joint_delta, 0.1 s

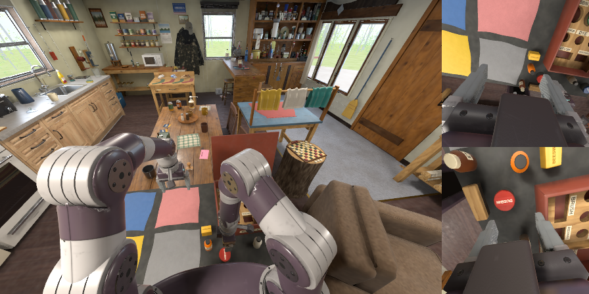R joints -30 17 37 124 4 1 -64, 270 -69 156, 1 0 -100, 100 -1 1, 68. L joints -9 18 5 105 0 52 9, 433 132 357, 0 0 -100, 0 -100 0, 94. Torso joints 811. Base. Camera 27 -11 898, 77 -10 -63, -13 -99 0

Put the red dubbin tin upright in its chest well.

R455413721371657498388500 L500514474514500498500500 B500500500
